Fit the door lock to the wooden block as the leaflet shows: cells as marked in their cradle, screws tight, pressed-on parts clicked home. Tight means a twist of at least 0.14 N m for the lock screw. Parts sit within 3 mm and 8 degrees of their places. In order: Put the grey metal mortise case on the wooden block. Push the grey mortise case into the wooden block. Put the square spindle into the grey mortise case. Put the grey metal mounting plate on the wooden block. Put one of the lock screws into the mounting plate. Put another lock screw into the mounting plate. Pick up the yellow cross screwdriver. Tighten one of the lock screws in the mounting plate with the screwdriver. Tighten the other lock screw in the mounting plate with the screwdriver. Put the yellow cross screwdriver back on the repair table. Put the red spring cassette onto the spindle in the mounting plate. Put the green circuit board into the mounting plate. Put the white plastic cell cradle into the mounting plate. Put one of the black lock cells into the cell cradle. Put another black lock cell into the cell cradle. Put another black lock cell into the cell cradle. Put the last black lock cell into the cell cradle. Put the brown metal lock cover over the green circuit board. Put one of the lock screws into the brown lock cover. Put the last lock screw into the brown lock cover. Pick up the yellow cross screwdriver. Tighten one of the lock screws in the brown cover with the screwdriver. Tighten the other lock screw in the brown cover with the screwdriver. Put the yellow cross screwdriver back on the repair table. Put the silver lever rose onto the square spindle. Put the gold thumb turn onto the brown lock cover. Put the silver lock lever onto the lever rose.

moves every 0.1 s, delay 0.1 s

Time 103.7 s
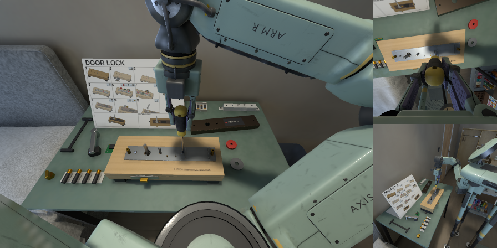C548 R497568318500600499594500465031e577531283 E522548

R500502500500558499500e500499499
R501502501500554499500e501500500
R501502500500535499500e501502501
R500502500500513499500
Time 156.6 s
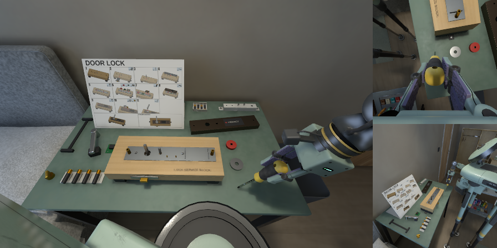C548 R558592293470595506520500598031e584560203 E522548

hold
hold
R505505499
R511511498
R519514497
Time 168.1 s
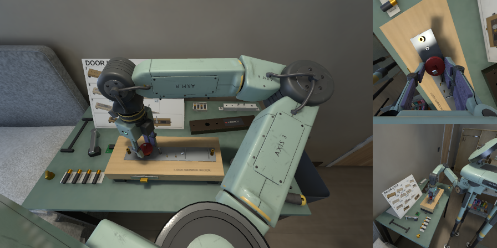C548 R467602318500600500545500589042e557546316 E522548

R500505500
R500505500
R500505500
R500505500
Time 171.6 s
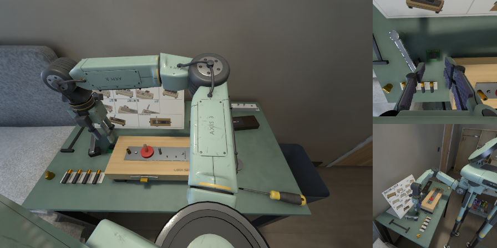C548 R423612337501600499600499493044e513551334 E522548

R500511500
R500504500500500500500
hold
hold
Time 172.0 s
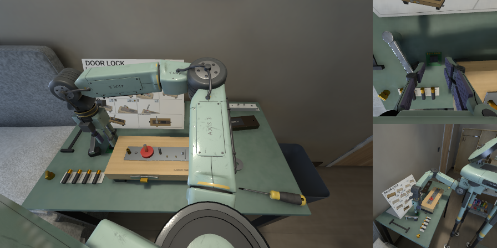C548 R423616337500600500600499493044e513552335 E522548

R499505504500498500492
R498511508500497500500
R498517507500497500500
R499521504501498500500
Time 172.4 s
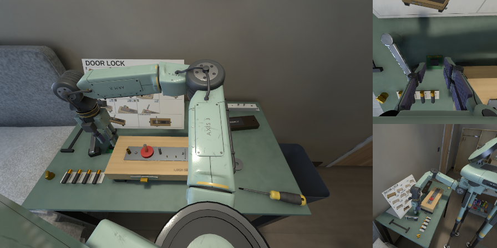C548 R423620339501600499600499496036e512554335 E522548

R500521502
R500517501
R500508500
hold
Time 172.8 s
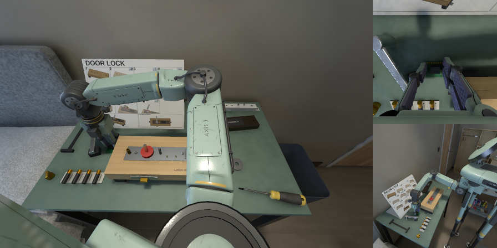C548 R423627340501600500600499497036e512557336 E522548

R501500500
R501500500500500500464
R500500500
hold
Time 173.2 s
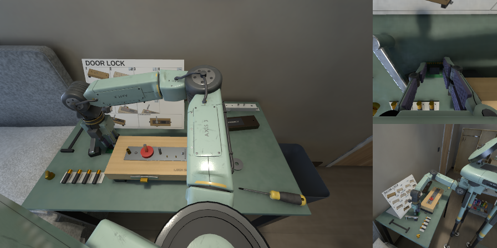C548 R423627340501600500600499497032e512557336 E522548

hold
hold
hold
hold
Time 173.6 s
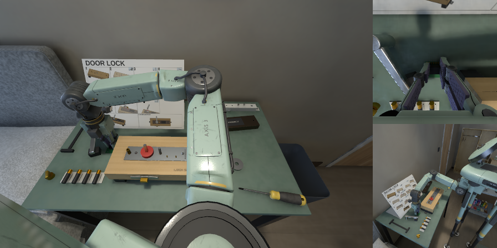C548 R423627340501600500600499497021e512557336 E522548

hold
hold
hold
R500491500
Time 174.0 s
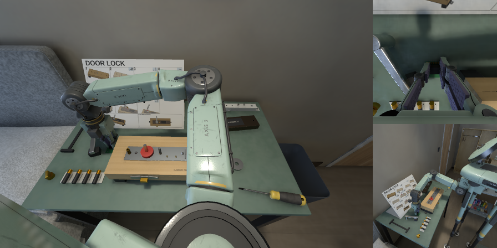C548 R423627340501600500600499497021e512557336 E522548

R500480500
R502467500
R504458499
R508452498
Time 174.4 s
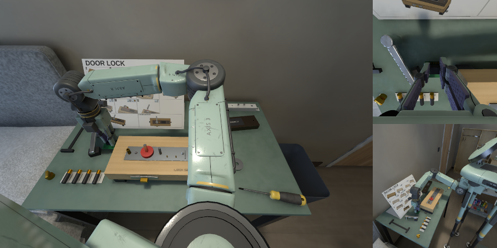C548 R424614340500600501600500497021e514551335 E522548

R515451496
R528459492e527484491
R541466488499499500500
R551475486
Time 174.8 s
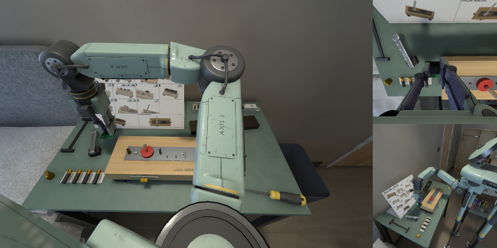C548 R438595336499600501600501498021e525543330 E522548

R554481485
R557482484
R557482484e551501476
R556483484e549505474
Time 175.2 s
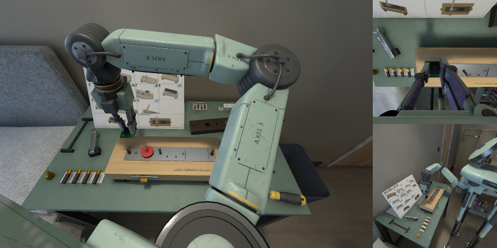C548 R459587330499600501600501498021e548541321 E522548

R556484484e548506470
R555488484e546509469
R551496485e542514470
R537513490
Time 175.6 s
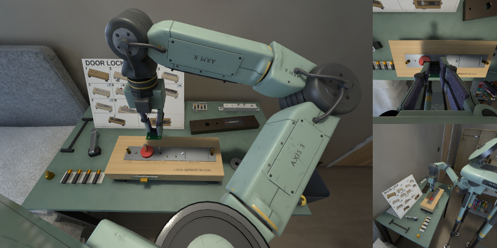C548 R482582323499600501600501498021e568545307 E522548

R522527494e522510481
R511532497e514500483
R505530499
R502525499
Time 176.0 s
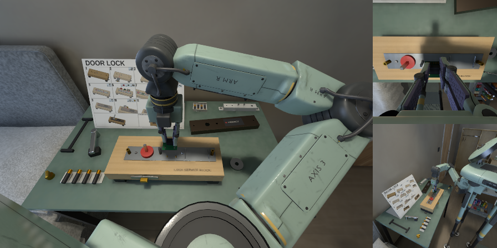C548 R488594321501600500600499498021e575548301 E522548

R500520500
R500510500
hold
hold
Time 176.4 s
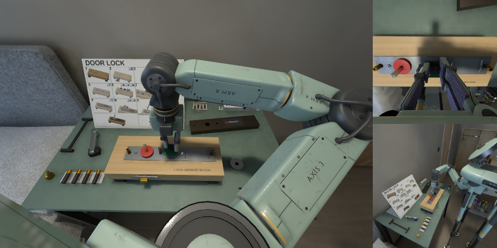C548 R488600321500600500600500498021e576550301 E522548

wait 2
R500501500
R499502500500501500500
R499504500
R500505500
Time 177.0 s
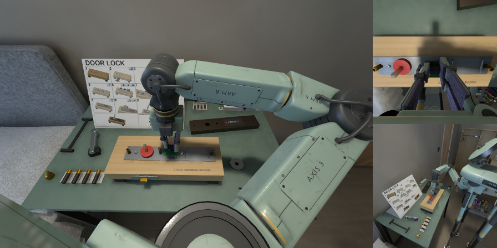C548 R488601321500600500600500497021e576550301 E522548

R500505501
R500505501
R500505500
R500505500
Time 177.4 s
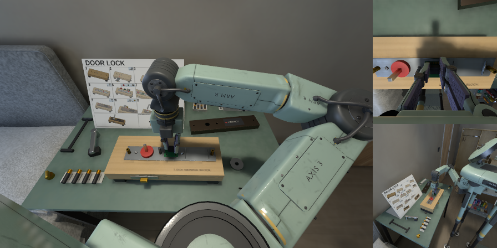C548 R488603321500600500600500497021e576551301 E522548

R500505500
R500505500
R500505500
R500505500
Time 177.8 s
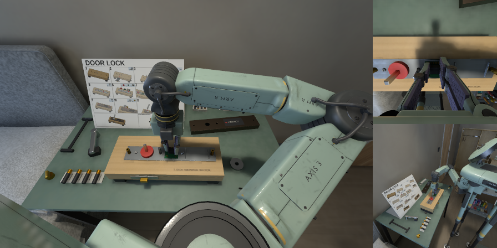C548 R488605321500600500600500497021e576552301 E522548

hold
R500500500
hold
hold
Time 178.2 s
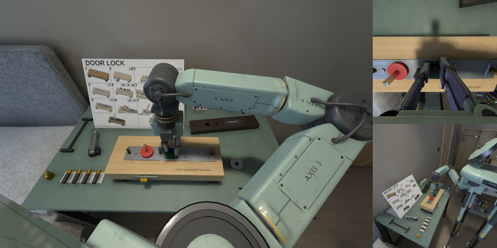C548 R488605321500600500600500497021e576552301 E522548

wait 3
R500500500500500500510
R500500500500500500509
hold
hold
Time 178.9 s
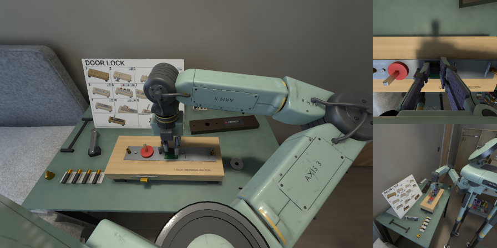C548 R488605321500600500600500497030e576552301 E522548

hold
hold
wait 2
R501490501
R504481504
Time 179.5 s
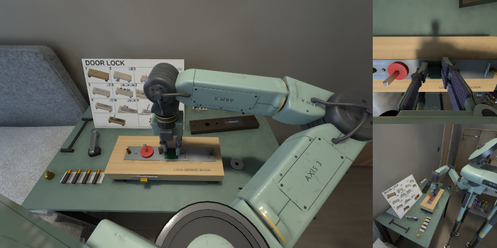C548 R488604321500600500600500497030e576551301 E522548

R515480517
R528485532500500500540
R537495542500499500540
R541503546500498500540e512503484
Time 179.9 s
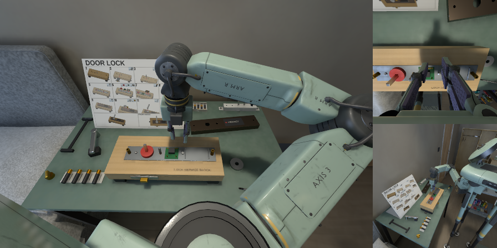C548 R501598335500600500600500498037e580553296 E522548

R542508548500494500538e509502487
R543509548501489500500
R542510547501481500500e503509499
R542510547501475499500e500500500
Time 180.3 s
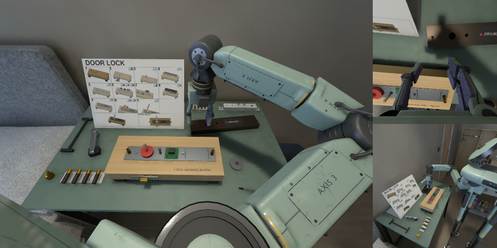C548 R520602356499600499598501520071e583556293 E522548

R541509547502468499500e498504505
R538509548502461500500
R531512552501455500500
R517512553501453499500
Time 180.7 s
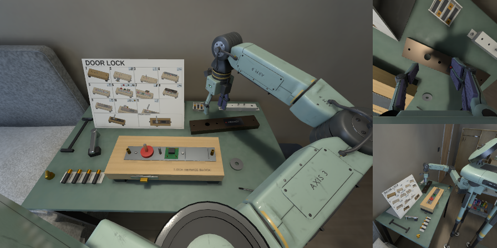C548 R534605374499600499577502564072e580560298 E522548

R497512553502453499500
R479512550502455499500
R469513543502461499500
R468513536502467499500
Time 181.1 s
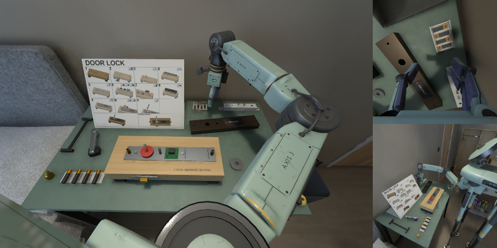C548 R528610395499600499522501598072e566563315 E522548

R479515521502480499500
R490516509501492500500
R497510503501498500500
R498504501501499500500
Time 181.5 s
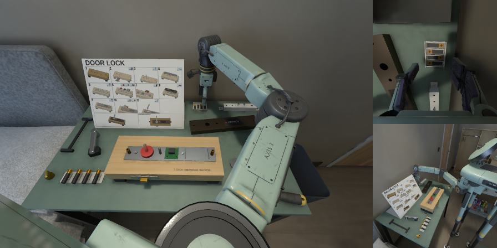C548 R523616401500600500503500600072e561566320 E522548

hold
hold
R496505500500501500500
R492510500500503500500
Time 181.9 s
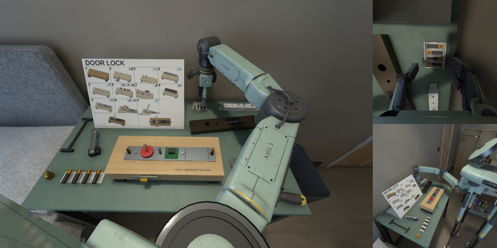C548 R521617401500600500504500600072e561567320 E522548

R492517500500503500500
R495522500
R497521500500501500500
R499516500
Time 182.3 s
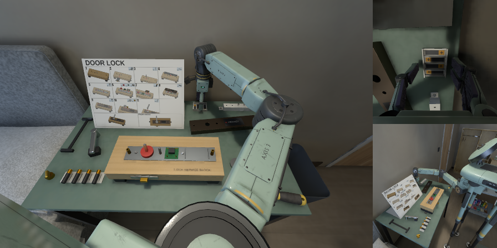C548 R519625401500600500507500600072e560570321 E522548

R500509500
hold
hold
R500500500500500500460
R500500500500500500460
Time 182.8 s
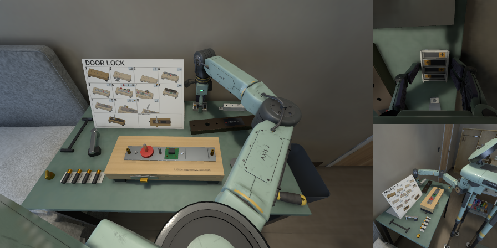C548 R519627401500600500507500600072e561572321 E522548

R500500500500500500460
R500500500500500500460
R500500500500500500460
R500500500500500500490
